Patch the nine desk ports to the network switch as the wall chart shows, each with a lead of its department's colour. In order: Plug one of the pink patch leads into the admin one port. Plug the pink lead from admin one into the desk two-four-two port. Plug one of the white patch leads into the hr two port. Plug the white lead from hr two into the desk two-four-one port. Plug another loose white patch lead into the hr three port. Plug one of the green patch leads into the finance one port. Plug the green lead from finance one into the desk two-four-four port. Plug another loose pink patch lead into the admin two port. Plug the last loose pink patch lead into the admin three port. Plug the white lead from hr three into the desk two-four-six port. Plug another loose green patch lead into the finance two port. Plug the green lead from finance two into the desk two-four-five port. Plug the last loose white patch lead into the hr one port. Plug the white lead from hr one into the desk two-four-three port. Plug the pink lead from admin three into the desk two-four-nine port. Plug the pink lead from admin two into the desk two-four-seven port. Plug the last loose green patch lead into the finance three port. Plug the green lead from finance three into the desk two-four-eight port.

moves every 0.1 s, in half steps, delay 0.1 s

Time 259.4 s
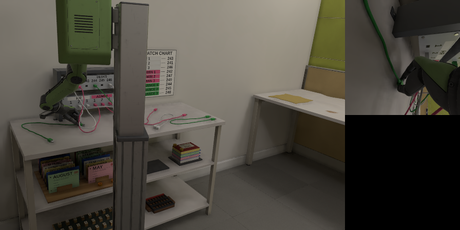C517 R381647652573568497504500600001t515535624i516559625m506544571r490540563e395564602

R490496496500500500500m500500497
R479492490499500501500m500500497r500500497
R468486487
R461482482499500501500m500500497r500501497
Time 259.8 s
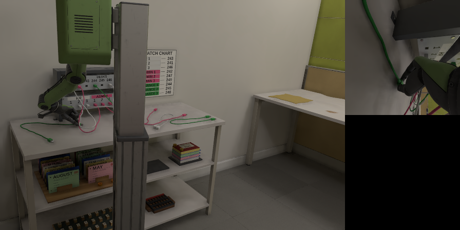C517 R378646651572569496504501600001t515535624i516559625m506544567r490540559e394564602

R458476476499500501500
R460472472m500500497
R465472472m500501498r500501499
R471476475500502500500
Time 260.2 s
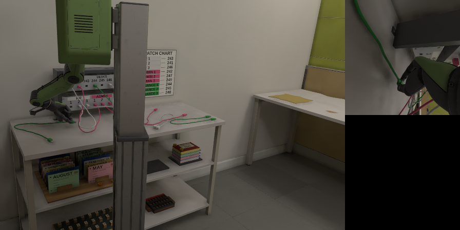C517 R369640646572570496504502600002t515535624i516559625m507544564r490541557e392564601

R479482481
R485486484500500500500
R492492491
hold
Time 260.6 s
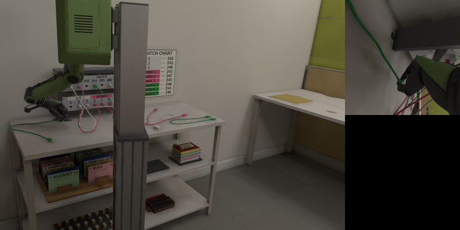C517 R365637642571570495505502600002t515535624i516559625m507545563r490542556e391564601

hold
hold
R494490503506496506500
R491478505512492513500
R491468505517490517500
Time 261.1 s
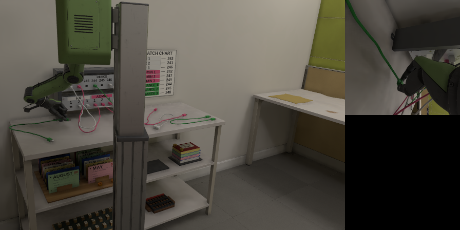C517 R364635643570572499503499600002t515535624i516559625m507545563r490542556e395563603

R492462500518486522500t507534483m500500499r500501499
R493454487516482526500
R495448474515480527500
R499444459512480527500
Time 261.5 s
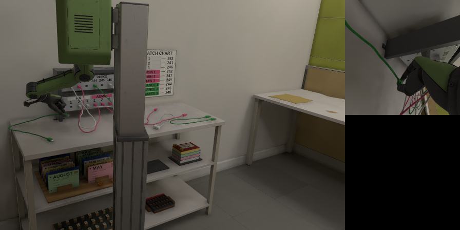C517 R362627642556582515493486599002t516535624i516559625m507545563r490543555e407559611

R507444446507478527500
R516442432502478526500
R523442423497478525500
R532440414492478524500
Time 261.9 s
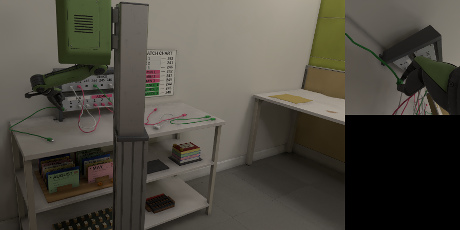C517 R363617633538589526482480596002t516535624i516559625m507545563r490543555e417554617

R539440410490478521500
R539446419487482515500
R535456433487488512500
R528466448489492508500
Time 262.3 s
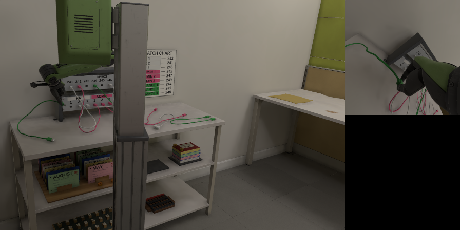C517 R370604615519595524470482594002t516535624i516559625m507545563r490543555e425544623

R522474462491494505500
R512486478494496503500
hold
R500502497
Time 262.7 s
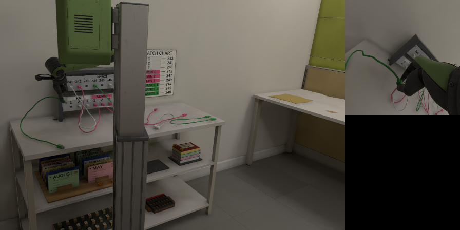C517 R374599607513597519466486593002t516535624i516559625m507545563r490543555e428539625

Rt504534483
hold
hold
hold
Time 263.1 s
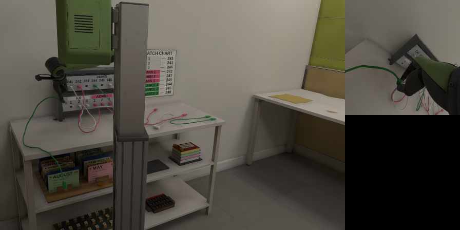C517 R374599607513597519466487593002t516535624i516559625m507545563r490543555e428540625

R501500499
hold
hold
hold
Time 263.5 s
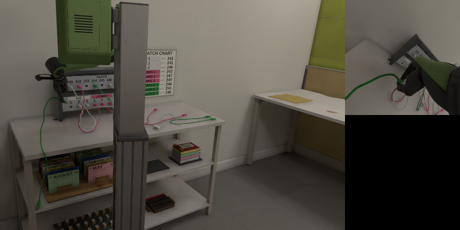C517 R375599607513597519466487593002t515535624i516559625m507545563r490543555e428540625

hold
B498500501
B492500504
B483500509
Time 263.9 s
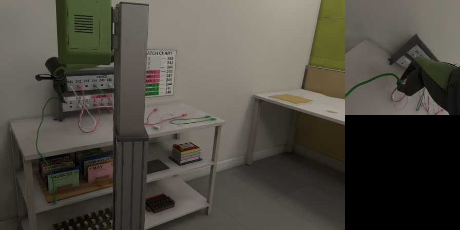C517 R375599607513597519466487593002t515535624i516559625m507545563r490543555e428540625

B474500514
R506498500 B465499519
B457499524
B450499527
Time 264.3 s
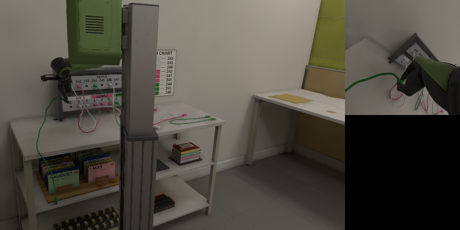C517 R381599607513597519463487592002t515535624i516559625m507545563r490543555e434540627

B444499529
B439498533
B434498536
B431498536
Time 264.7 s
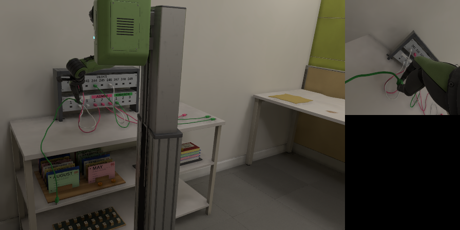C517 R398599607511597520454487588002t515535624i516559625m507545563r490543555e450540634

R500500500 B429498537
B428497539
B428497539
B430497536
